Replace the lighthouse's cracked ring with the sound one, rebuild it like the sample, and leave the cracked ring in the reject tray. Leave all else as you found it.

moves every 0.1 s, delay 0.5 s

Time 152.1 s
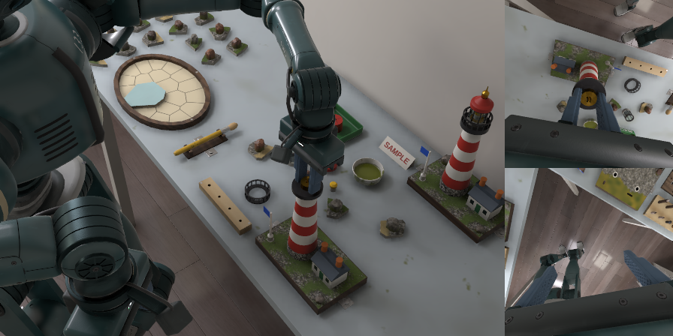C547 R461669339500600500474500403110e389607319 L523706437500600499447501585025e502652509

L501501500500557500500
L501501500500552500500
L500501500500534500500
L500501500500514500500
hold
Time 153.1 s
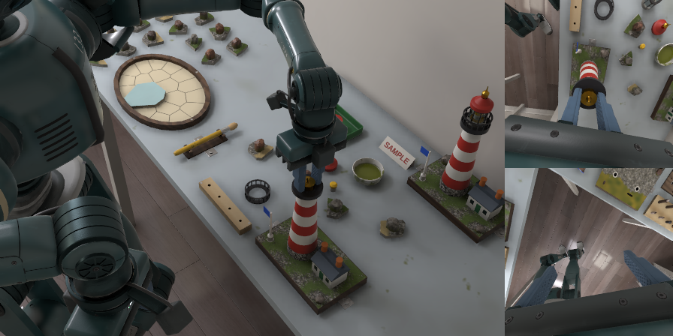C547 R461669339500600500474500403110e389607319 L523706438500600500587500549025e502652509

hold
L500500500500500500512
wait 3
L500493500
L500480500
L501470502500497500500
L503471507500491500500
L506479512500485500493
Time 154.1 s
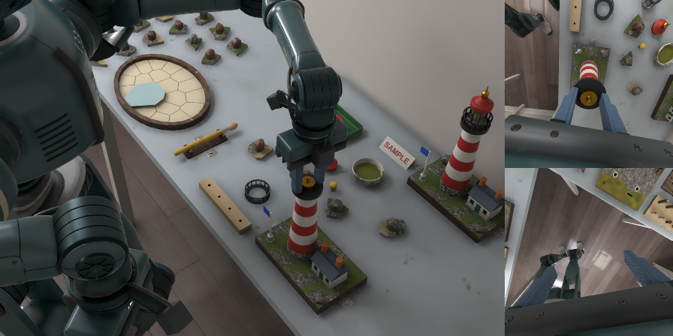C547 R461669339500600500474500403110e389607319 L523706438500600500587500549036e502652509

L507492515500482500500
L507502516500481500500
L507508516500480500500
L507510516500480500500
L507512516500480500500
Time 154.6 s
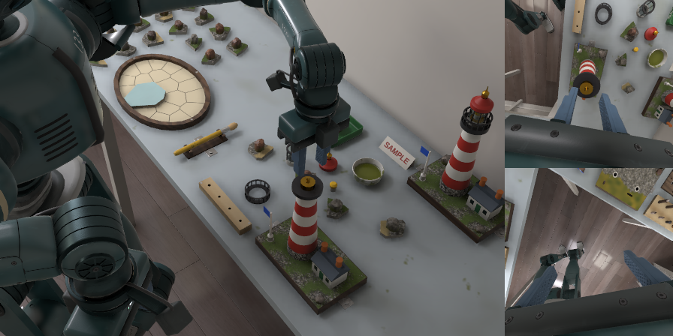C547 R461669339500600500474500403110e389607319 L524695440500600500582500557036e502648510

L508513517501480500500
L508514516501480500500
L508514516500480500500
L507515516500480500500
L507516517500480500500
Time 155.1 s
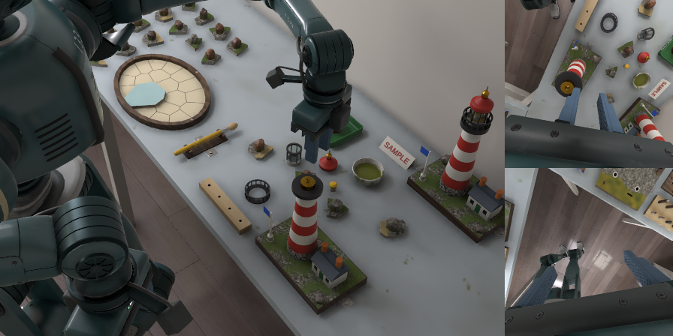C547 R461669339500600500474500403110e389607319 L527697448500600499558500582029e500648516

L507516516500480500500
L507516516500480499500
L507517516500480499500
L507518516500480500500
L507519516500480500500
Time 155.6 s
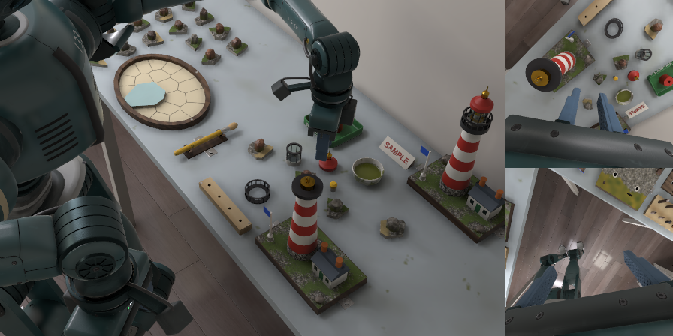C547 R461669339500600500474500403110e389607319 L531704457500600500524500597029e498652522

L508520516500480500500
L508522516500480500500
L507524516500480500500
L507525516500480500500
L507528516500480500500
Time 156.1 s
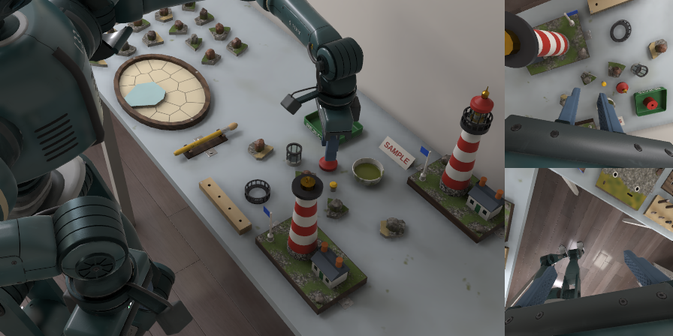C547 R461669339500600500474500403110e389607319 L535713465500600500488500599029e496655528

L507532516500480500500e497509503
L507538516500481500500
L507544514500483499500
L504546511500487499500
L502536505500493500500
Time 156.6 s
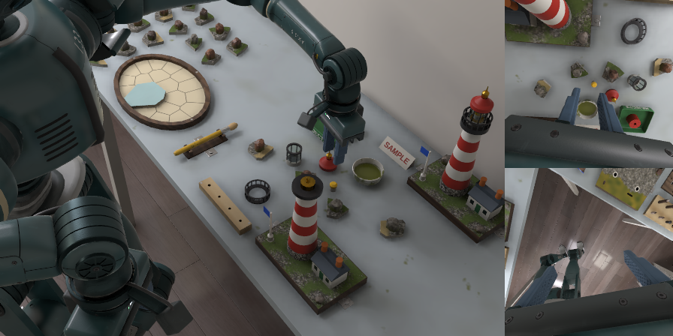C547 R461669339500600500474500403110e389607319 L539725474500600500453500588029e493660531

L501524502500497500500
L501511500
hold
hold
hold
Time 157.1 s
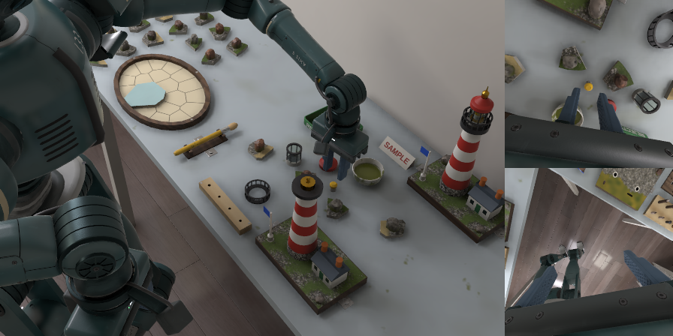C547 R461669339500600500474500403110e389607319 L542747481500600500429500570029e492668531

hold
hold
L500499500
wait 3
L500508500
L500516500
L499519500
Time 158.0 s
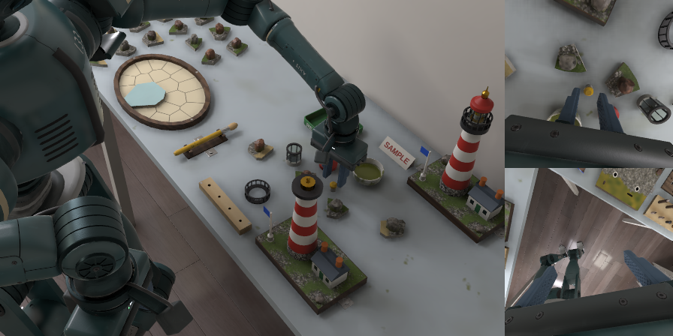C547 R461669339500600500474500403110e389607319 L542751481500600500428500570029e492670530

L500515500
L501509500
hold
hold
L500500500500500500479
hold
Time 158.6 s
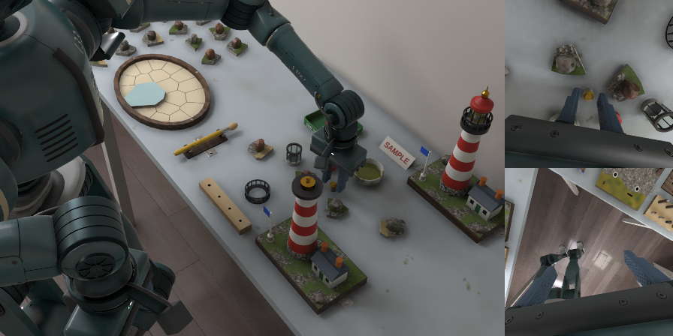C547 R461669339500600500474500403110e389607319 L542756481500600500428500570029e492673528

hold
hold
hold
hold
hold
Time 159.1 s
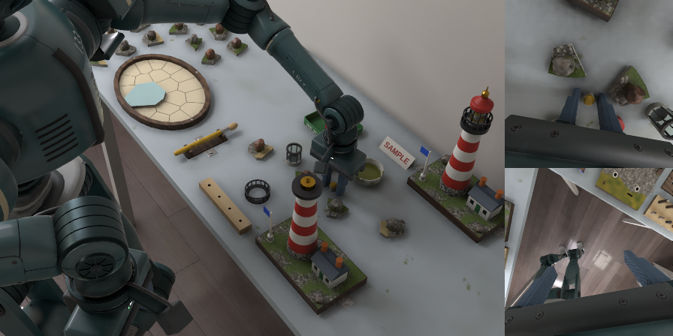C547 R461669339500600500474500403110e389607319 L542758481500600500428500570024e492674527

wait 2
L500497500
L500492500
L499477498
L498463496
L496451491
L493447485
L491447479
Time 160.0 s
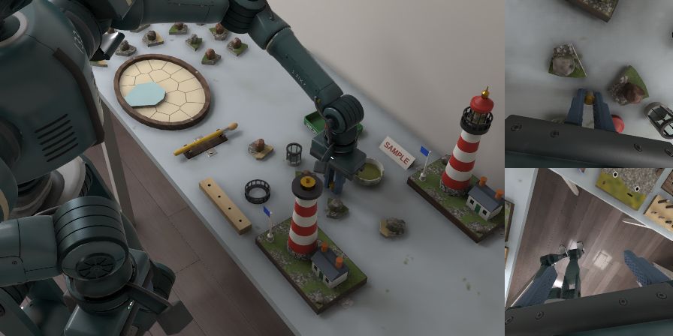C547 R461669339500600500474500403110e389607319 L542757481500600500428500570016e492674528

L489448475
L487451471
L486453468e510479486
L485455466
L484457464501500500500
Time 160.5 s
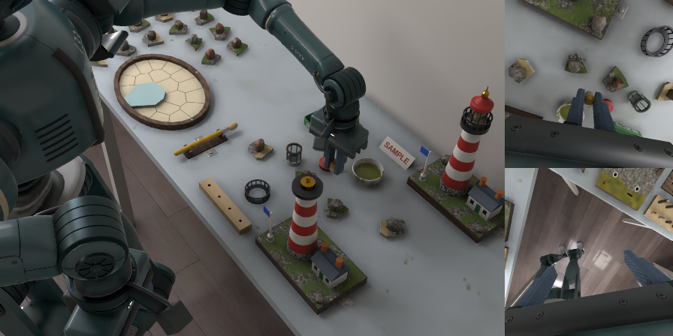C547 R461669339500600500474500403110e389607319 L540738477500600500428501570016e492666531

L483459462
L483462460
L483470461
L484480463
L489499475
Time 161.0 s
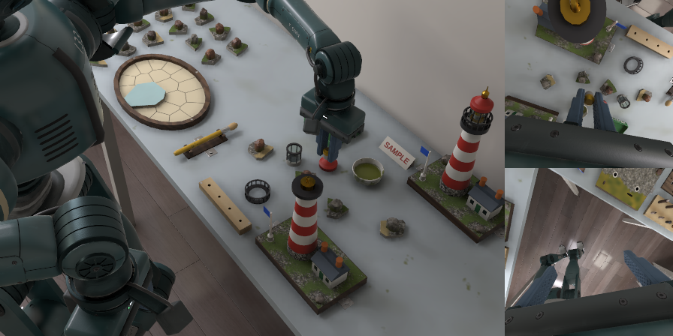C547 R461669339500600500474500403110e389607319 L533710460500600500428500570016e497655526

L494512486
L498513495
hold
hold
hold
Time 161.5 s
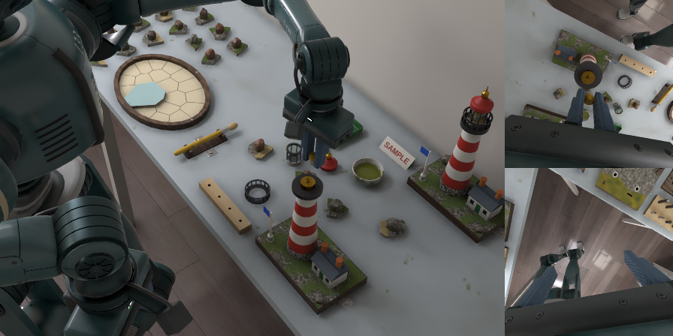C547 R461669339500600500474500403110e389607319 L524695440500600500428500570016e502648511

L499502501
L498504500
L498508500
L499510500
L500510500
L500509501
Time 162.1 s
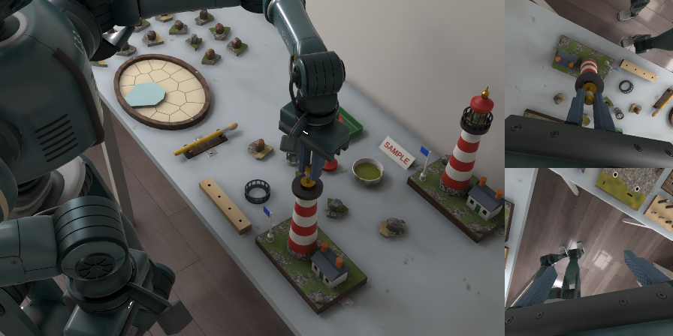C547 R461669339500600500474500403110e389607319 L523699438500600500428500570016e502650509

L500507501
L500508501
L500509501
hold
hold
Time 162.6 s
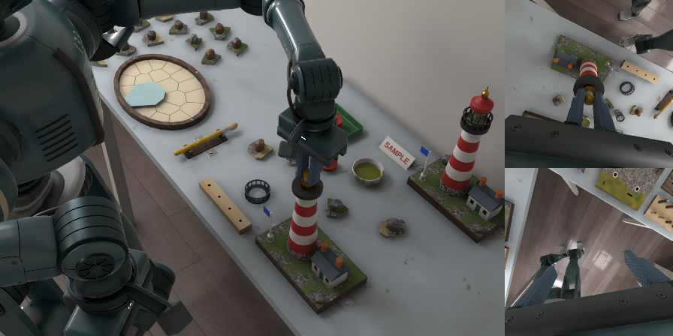C547 R461669339500600500474500403110e389607319 L523702438500600500428500570016e502652509

L500511501
L500512501
L500512501
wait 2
L500508501
L500505501
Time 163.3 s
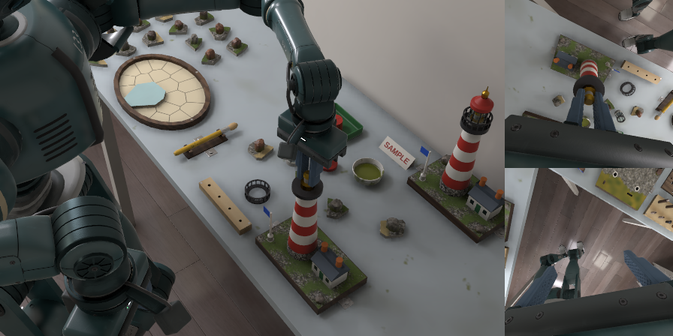C547 R461669339500600500474500403110e389607319 L523702438501600500428501570016e502652509

L500501501
L500498501
hold
hold
L500500500500500500500
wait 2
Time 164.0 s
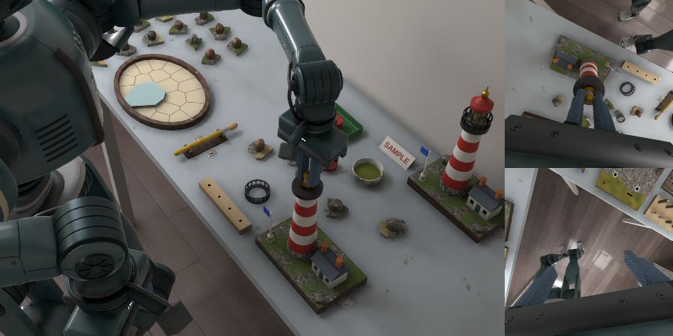C547 R461669339500600500474500403110e389607319 L523703438500600500428500570016e502652509

hold
L500500500500500500514
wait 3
L500499500
L500488501
L500474501500499500518
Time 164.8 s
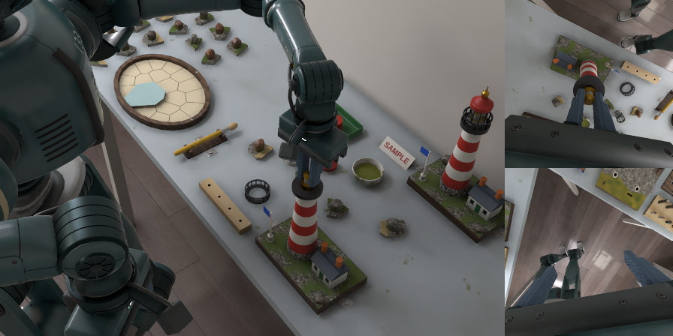C547 R461669339500600500474500403110e389607319 L523703438500600500428500570020e502652509

L500473506500496499500
L499482514501493500500
L500497524500488500500
L500510531500484500500
L499521536500481500500
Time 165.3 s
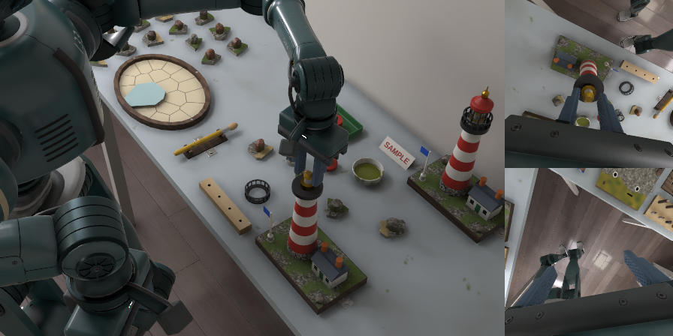C547 R461669339500600500474500403110e389607319 L523699438500600500428500570034e502651509

L499525536500480500500
L499526536500480500500
L499526536500481500500
L500526536500481500500
L500527536500481500500
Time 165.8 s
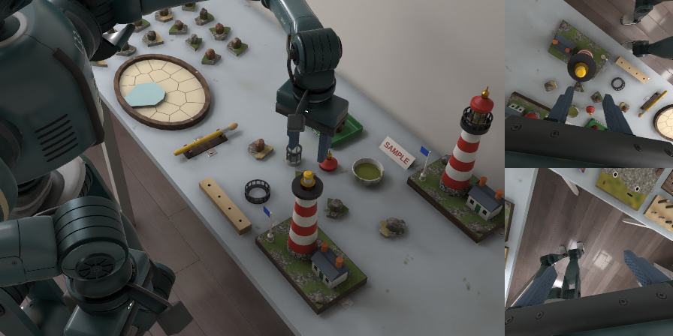C547 R461669339500600500474500403110e389607319 L523696449500600500416500554048e500649517

L499527536500481501500
L499526536500480501500
L499526536500480500500
L500528536501481500500
L499531537501481500500
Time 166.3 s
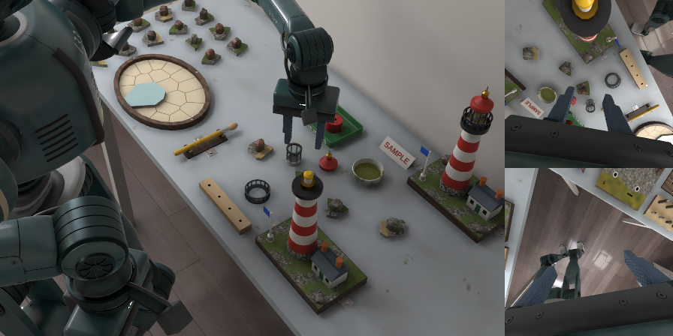C547 R461669339500600500474500403110e389607319 L522710468500600500402500521048e492655534

L500533536500481500500
L499537534500482500500
L499541530500483500500
L499537521500488500500e494505504
L500530512500494500500
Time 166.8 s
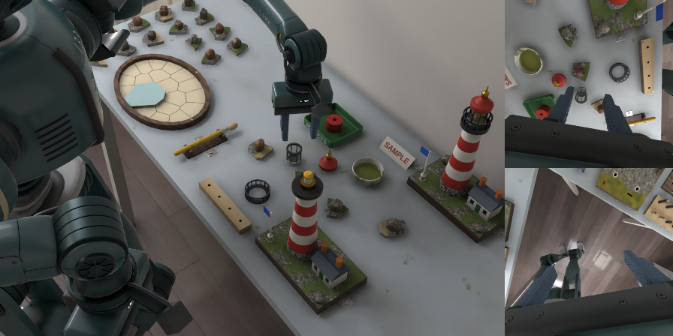C547 R461669339500600500474500403110e389607319 L522724487500600500401500486048e482659547

L501517504500498499500
hold
L500500500
hold
L500500500
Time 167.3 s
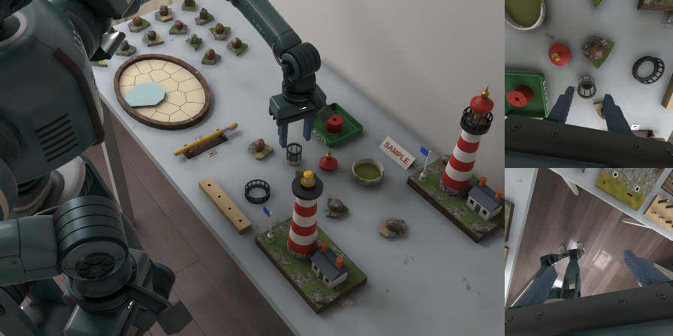C547 R461669339500600500474500403110e389607319 L521743502499600500409499459048e475662553

L500509500
L500520501500500500485
L500519501
L500509500
hold
hold
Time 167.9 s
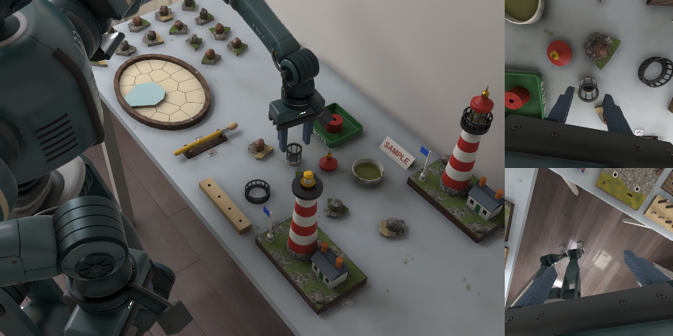C547 R461669339500600500474500403110e389607319 L521746502500600500409500458048e475663553

L500501500
L500501500500500500496
hold
hold
L500500500
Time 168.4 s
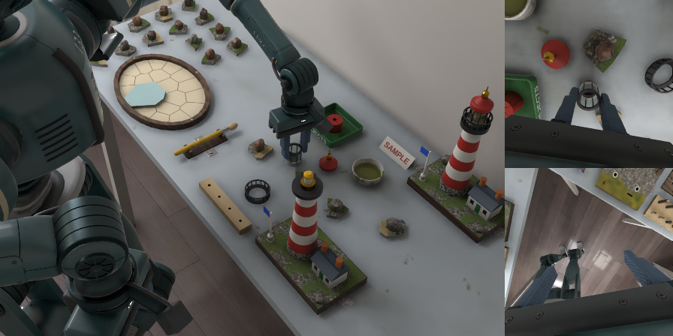C547 R461669339500600500474500403110e389607319 L521752502500600500409500458036e475666552

L500497500
L500485498
L500472495
L501461488
L501455481
L501454474
L500456470
L501459466e519489484
L501461465e520489482
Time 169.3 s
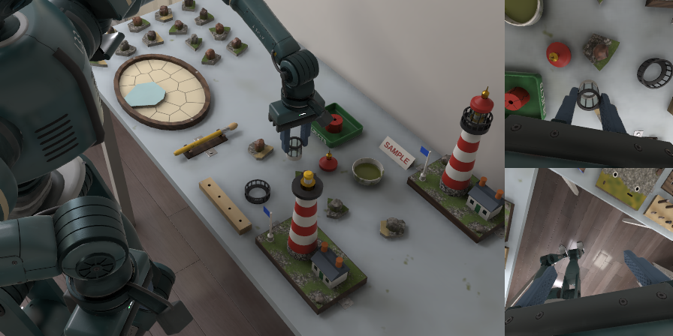C547 R461669339500600500474500403110e389607319 L521744501501600500409500458035e475664553

L501462463
L500463462
L501465461
L501465459
L501465459
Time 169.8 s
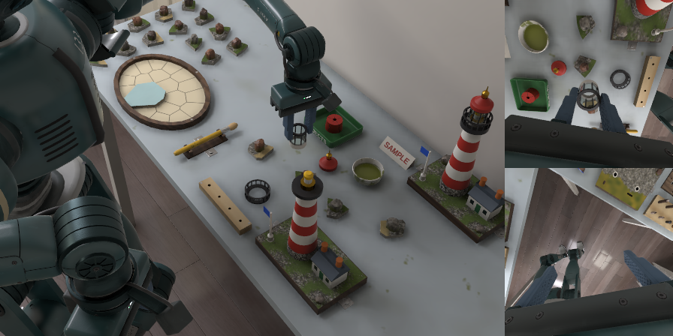C547 R461669339500600500474500403110e389607319 L522721486500600500409500458035e480659549

L500466460
L501468459
L501468457
L501475458
L500485461
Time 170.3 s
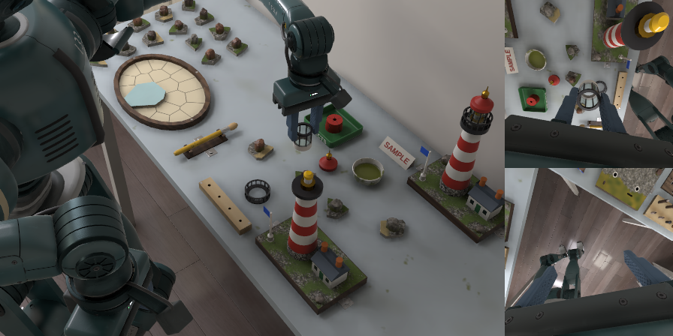C547 R461669339500600500474500403110e389607319 L522702465500600500409500458035e492654535

L500499472500500500500
L500511484
L501512494
L500506499
L500501500
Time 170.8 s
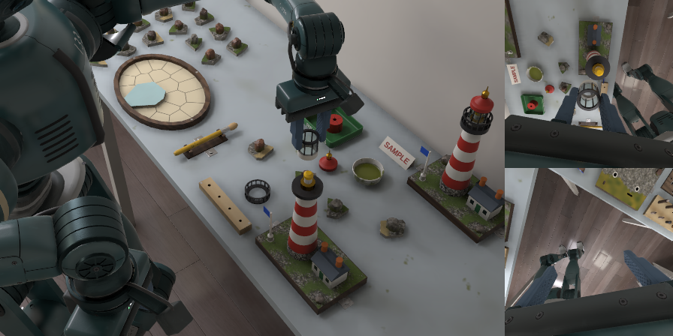C547 R461669339500600500474500403110e389607319 L523688446500600500409500458035e501647516

hold
hold
L500501500
L500503499
L500509499
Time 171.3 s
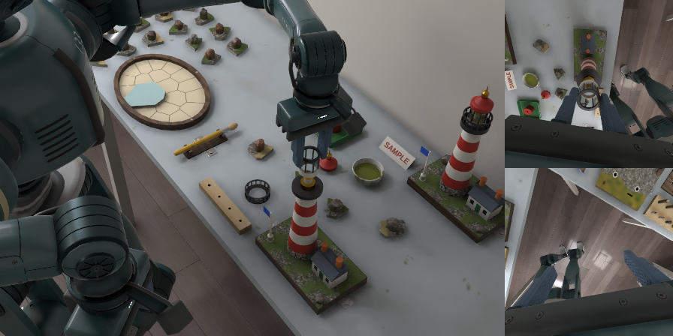C547 R461669339500600500474500403110e389607319 L523690438500600500409500458035e502647508

L501516499
L500520500
L500520500
L500515500
L500509500
L500504500
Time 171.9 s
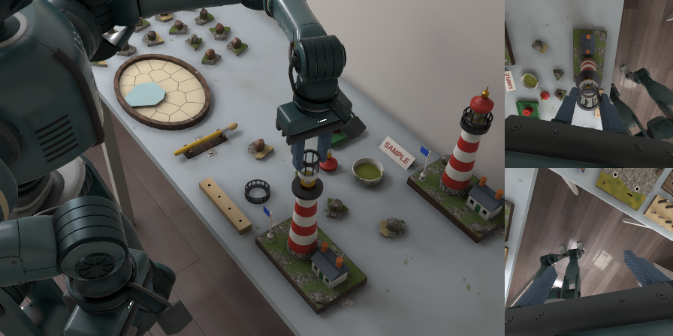C547 R461669339500600500474500403110e389607319 L523692437500600500409500458035e502648508

hold
hold
L500500500
hold
hold
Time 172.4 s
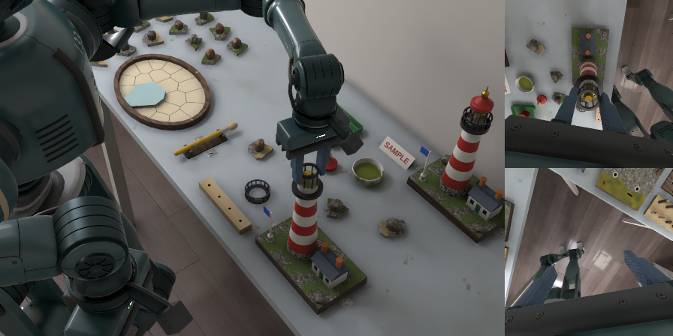C547 R461669339500600500474500403110e389607319 L523700437500600500409500458035e502652508

hold
L500500500500500500513
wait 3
L500497500
L500487500
L499477502500501500520
L496476507500503500500
L492485515500505500500
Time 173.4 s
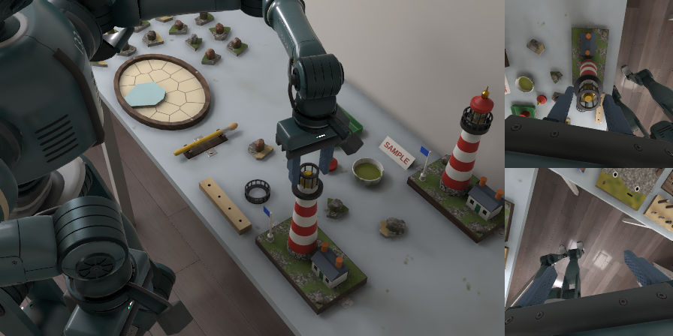C547 R461669339500600500474500403110e389607319 L523700437500600500409500458048e502652508

L487505525500508500500
L483524532500511500500
L481537535501513500500
L481541534500513500500
L481544533500512501500
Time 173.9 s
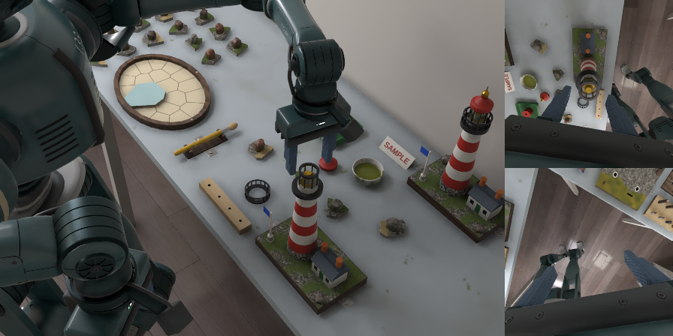C547 R461669339500600500474500403110e389607319 L522692438500600499409500460062e502649509

L483545531500511501500
L483546531500511500500
L484546529500510500500
L485548527500510500500
L486550524500509500500
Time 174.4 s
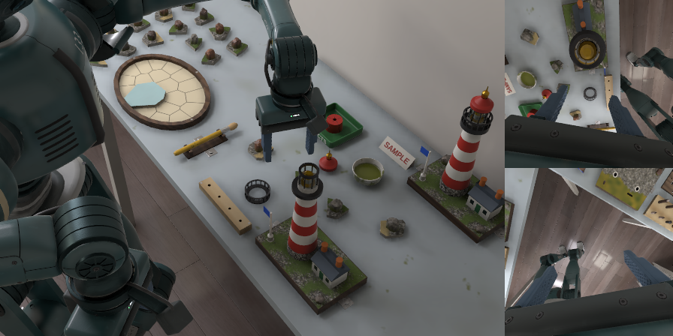C547 R461669339500600500474500403110e389607319 L514704454501600500402501478068e497655526

L488550520500507500500e487512512
L491548516500506500500e491512506
L494540510e495511502
L497528505500502500500
L499515501
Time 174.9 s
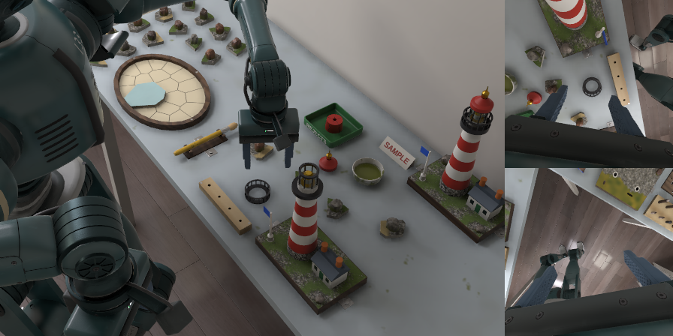C547 R461669339500600500474500403110e389607319 L505729470500600500400500498068e486664541

hold
hold
L501501500
L501511501
L501519501
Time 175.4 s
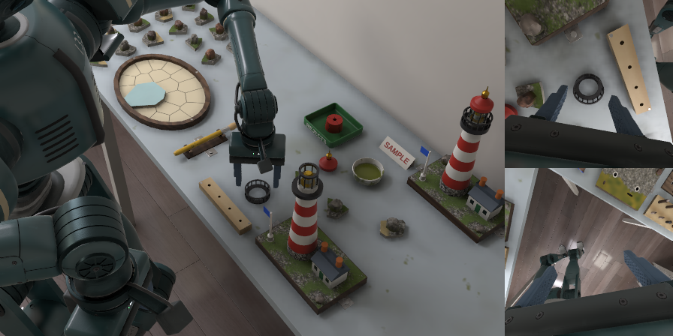C547 R461669339500600500474500403110e389607319 L501751477500600500400500507068e482670544

L500515501
L500506501
hold
L500500500500500500483
hold
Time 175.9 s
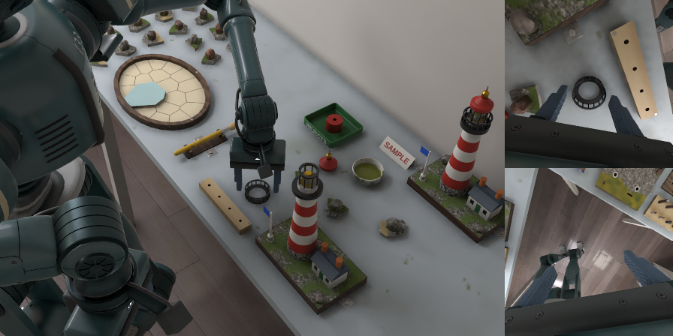C547 R461669339500600500474500403110e389607319 L501754477500600500400500507068e482671544

hold
hold
hold
hold
hold
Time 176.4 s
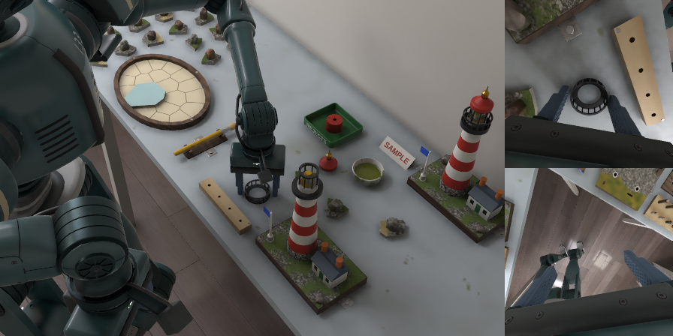C547 R461669339500600500474500403110e389607319 L501758477500600500400500507060e482673543

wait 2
L500499500
L500494500
L501481500
L501466499
L502454497
L503447494
L505445492
L507446488
L509446484e513481489
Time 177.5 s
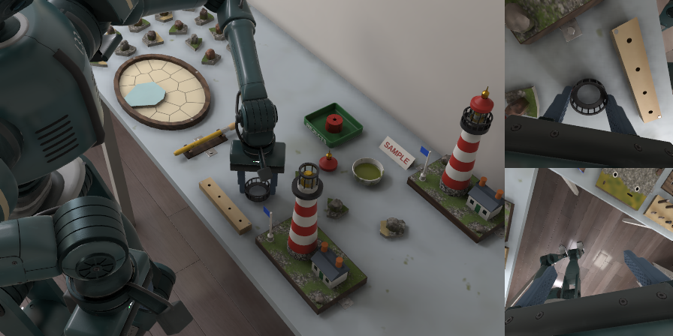C547 R461669339500600500474500403110e389607319 L501754477500600500400500507055e482672544

L511448480e517480483
L513451476
L515453472
L517457469
L519460465
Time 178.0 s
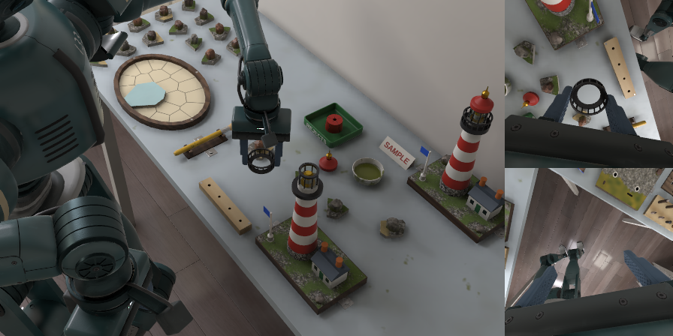C547 R461669339500600500474500403110e389607319 L503728474500600500400500507055e483663545

L521465462
L522469460
L522480460
L520492463
L514506475
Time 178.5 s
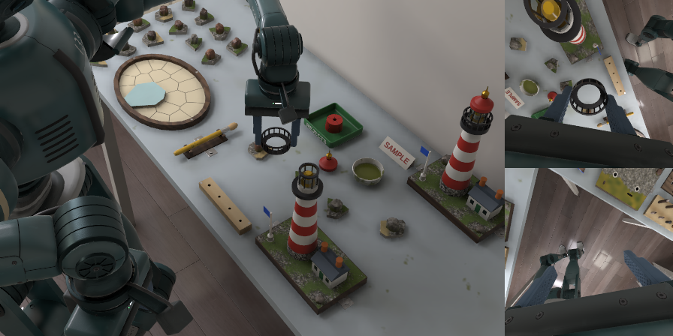C547 R461669339500600500474500403110e389607319 L510702461500600500400500507055e493653533

L507516487500500499500
L503515496
hold
hold
hold
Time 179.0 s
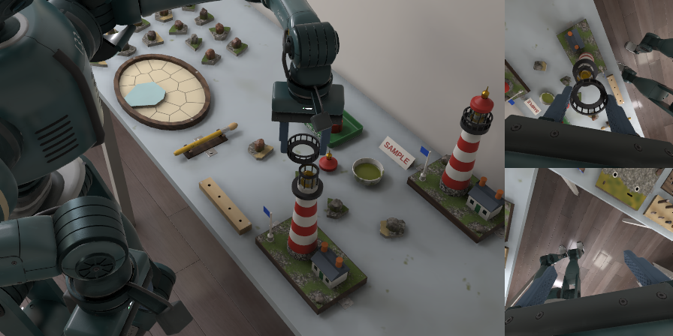C547 R461669339500600500474500403110e389607319 L521689441499600500400499507055e502647511

L499501501
L498504501
L499512501
L500521500
L500525500
L500523500
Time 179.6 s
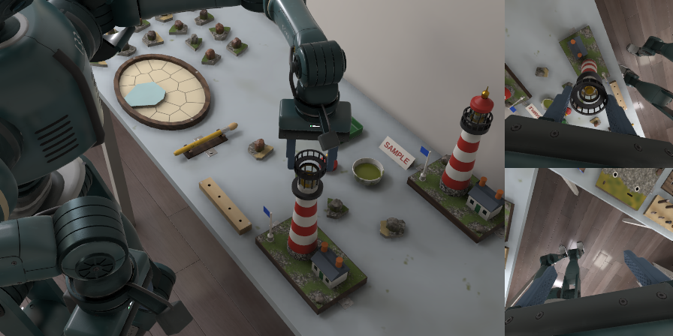C547 R461669339500600500474500403110e389607319 L523693437500600500400500507055e503649508

L500516500
L500509500
hold
hold
L500501500500500500513
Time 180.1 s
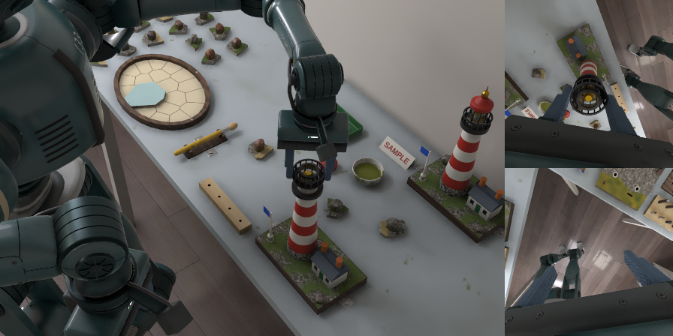C547 R461669339500600500474500403110e389607319 L523700437500600500400500507055e502653508

hold
hold
hold
L500498500
L500491500
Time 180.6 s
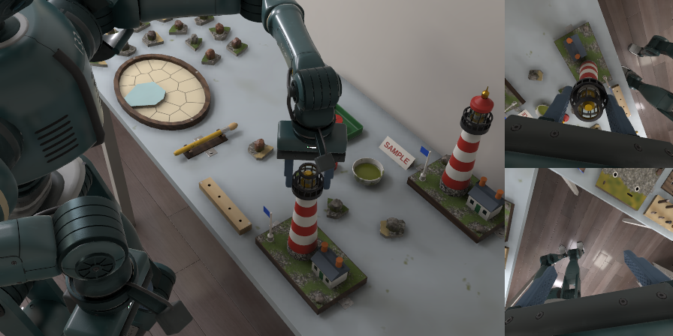C547 R461669339500600500474500403110e389607319 L523705437500600500400500507055e502655509

L500482500
L500473500
L500469501
L503474508500498500500
L505485517500497500486
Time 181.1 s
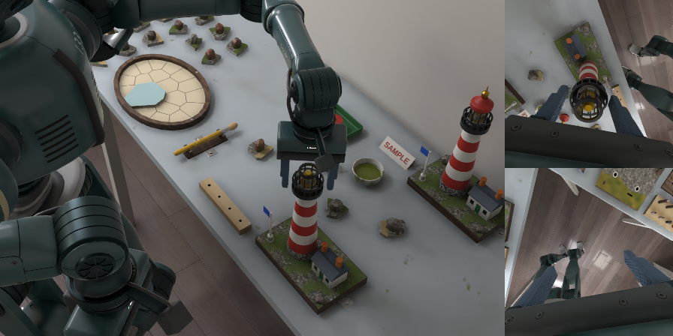C547 R461669339500600500474500403110e389607319 L523705437500600500400500507068e502655509

L508502528500496500500
L511517536500495500500e492505530
L512527541500494501500
L513530542500494501500
L512531541500495500500
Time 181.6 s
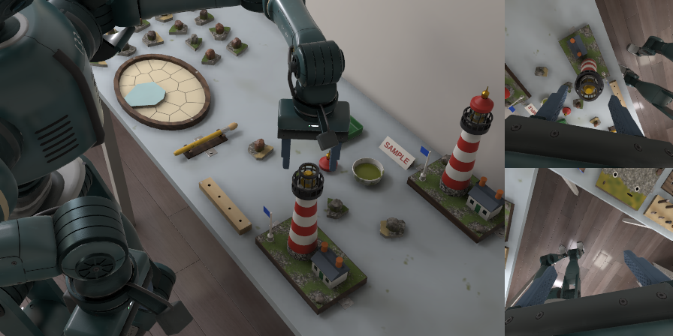C547 R461669339500600500474500403110e389607319 L523693438500600500400500506068e502649509

L512530541500494499500
L512530540500494500500
L512530540500494500500
L512532540501494500500
L512532540501494500500
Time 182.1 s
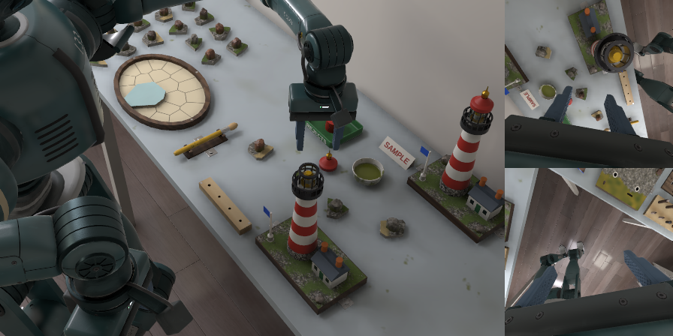C547 R461669339500600500474500403110e389607319 L529701457500600500400500497054e498652524

L512534538500495500500
L511536536500495500500
L509538531500496500500
L507538525500496500500
L505533516
